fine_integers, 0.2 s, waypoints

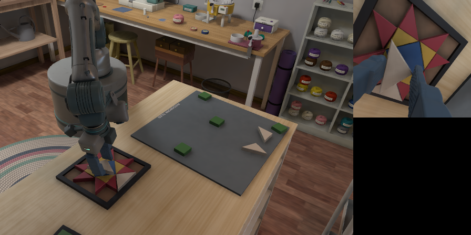R 426 -421 64, -5 25 -97, -19 95 25, 40. Base. Camera 874 -935 676, -34 75 -57, 89 45 6
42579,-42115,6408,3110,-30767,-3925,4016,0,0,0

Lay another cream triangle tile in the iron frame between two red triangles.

41871,-46622,5809,-407,-31157,-3882,3631,2,4,-1
